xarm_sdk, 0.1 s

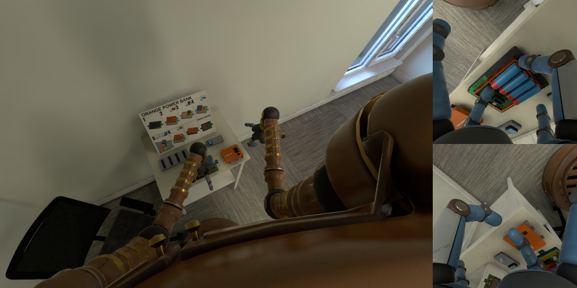R 507 -467 109, 0 0 -100, -9 100 0, 22, tips 0 -20 162, 143 0 160, 0 21 162, -146 0 158. L 493 -93 34, 0 0 -100, -11 99 0, 70, tips 0 46 178, 119 0 175, 0 -44 178, -118 0 176. Base. Camera 96 -27 1086, 45 -18 -87, -37 -93 0
right.set_servo_cartesian([506.9, -467.3, 108.6, 179.9, 0.2, -175.0])
right.set_gripper_position(94)
right.move_thumb(0.0, -20.4, 162.3)
right.move_index(143.5, 0.0, 159.9)
right.move_middle(-0.2, 20.8, 162.5)
right.move_ring(-145.6, -0.2, 157.6)
left.set_servo_cartesian([492.6, -93.3, 34.4, -179.8, 0.1, -173.7])
left.set_gripper_position(306)
left.move_thumb(0.0, 46.0, 178.0)
left.move_index(118.9, 0.0, 175.2)
left.move_middle(0.2, -44.0, 178.0)
left.move_ring(-118.5, 0.1, 175.8)
base.move(0.0, 0.0, 0.0)

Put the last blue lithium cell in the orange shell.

right.set_servo_cartesian([506.7, -467.4, 108.7, 180.0, 0.2, -175.0])
right.move_thumb(0.0, -20.1, 162.5)
right.move_index(145.9, 0.0, 157.6)
right.move_middle(-0.2, 20.2, 162.1)
right.move_ring(-145.4, -0.2, 157.9)
left.set_servo_cartesian([493.5, -93.0, 40.8, -179.9, 0.1, -170.2])
left.set_gripper_position(348)
left.move_thumb(0.0, 48.0, 179.0)
left.move_index(139.1, 0.0, 162.3)
left.move_middle(0.2, -51.9, 179.5)
left.move_ring(-138.4, 0.2, 163.9)
base.move(-0.1, 0.1, 0.0)
